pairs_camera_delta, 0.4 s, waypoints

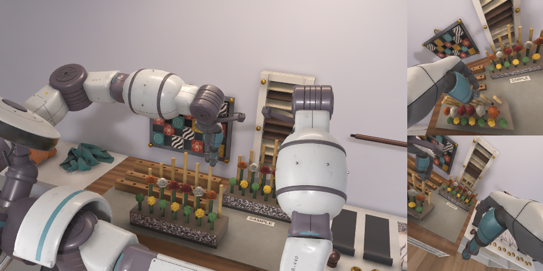R 248 91 1112, -5 93 38, 36 -34 87, 119, tips 21 -14 152, 30 130 154, 6 130 155. L 29 80 1365, -3 94 34, -3 34 -94, 0, tips 23 -49 152, 30 -68 151, 6 -69 148. Base. Camera 860, 5 -93 -38

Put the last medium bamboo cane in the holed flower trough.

R: position x=+0 y=+0 z=+0 | L: position x=-1 y=+15 z=+0 thumb thumb_x=+0 thumb_y=-5 thumb_z=-2 index index_x=+0 index_y=+2 index_z=-1 middle middle_x=+0 middle_y=+3 middle_z=-1 | base forward=+0 left=+0 turn_left=+0.0
